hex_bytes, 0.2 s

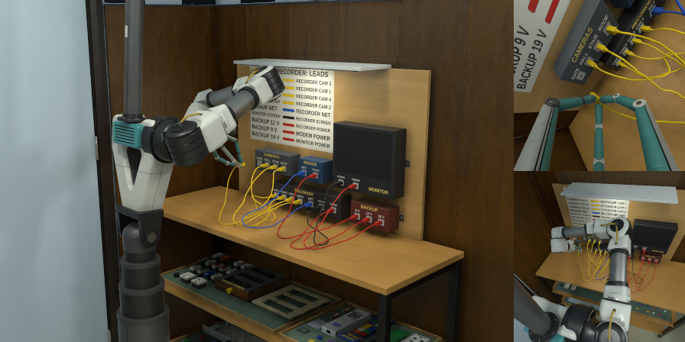R -77 538 2431, 49 71 51, -49 71 -51, 7, tips 0 -14 200, 8 3 199, -8 3 199. Base. Camera 717, 0 23 97, 100 1 0

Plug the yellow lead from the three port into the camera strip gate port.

8367438DC7F881E824FFF800800800800800800800800800800800800
